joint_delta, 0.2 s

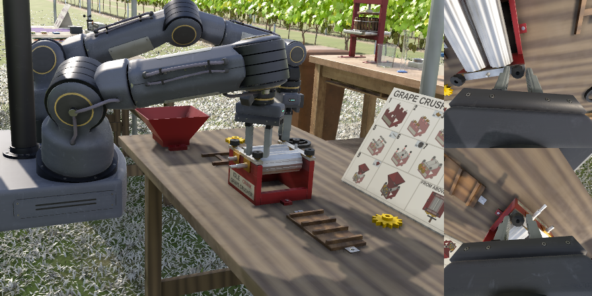R joints 20 70 65 88 -78 85 -164, 508 -68 136, 0 -1 -100, -72 69 0, 33. L joints -29 79 -55 40 35 77 166, 656 68 135, -1 0 -100, 26 97 0, 33. Torso joints 589. Base. Camera -107 -1262 519, 38 88 -27, 92 -39 4

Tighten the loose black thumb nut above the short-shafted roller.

R498495494500507495563467 L501497511503489496437467 B500500500
